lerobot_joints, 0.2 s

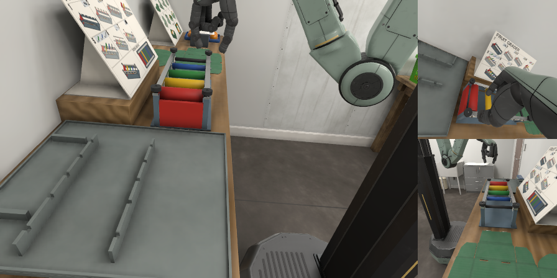R joints 23 2 141 0 -106 0, 468 -145 1112, 0 0 -100, 92 -39 0, 27, tips 20 24 149, 20 88 150, 8 52 89, -13 48 79. Torso joints 781. Base. Camera 485 516 1268, -4 -83 -55, -100 0 8
{"j1.pos": 23.4, "j2.pos": 2.4, "j3.pos": 140.8, "j4.pos": 0.4, "j5.pos": -106.0, "j6.pos": -0.1, "grip.pos": 23, "thumb_x.pos": 19.6, "thumb_y.pos": 24.3, "thumb_z.pos": 148.6, "index_x.pos": 19.5, "index_y.pos": 87.9, "index_z.pos": 150.2, "middle_x.pos": 8.2, "middle_y.pos": 52.3, "middle_z.pos": 89.2, "ring_x.pos": -13.3, "ring_y.pos": 48.3, "ring_z.pos": 79.5, "t1.pos": 781.1, "forward.pos": 0.0, "left.pos": 0.0, "turn_left.pos": 0.0}

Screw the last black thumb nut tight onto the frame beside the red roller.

{"done": true}
